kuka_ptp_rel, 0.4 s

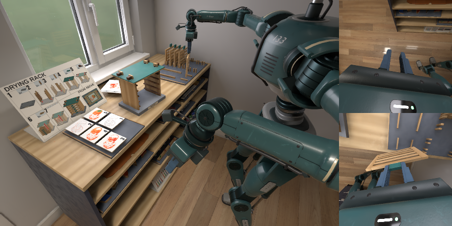R joints 96 75 -94 79 -89 91 3, 453 -526 243, 2 -1 -100, 1 -100 1, 31. L joints 102 93 -105 125 -106 67 5, 404 398 228, 42 0 -91, -46 -87 -21, 24. Torso joints 478. Base. Camera 349 721 654, 16 -79 -60, -98 -18 -2

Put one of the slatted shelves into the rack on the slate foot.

R: PTP_REL {A1 -6.61, A2 11.61, A3 -0.29, A4 21.24, A5 3.02, A6 -21.73, A7 -2.79}
R: GRIP(0.1)
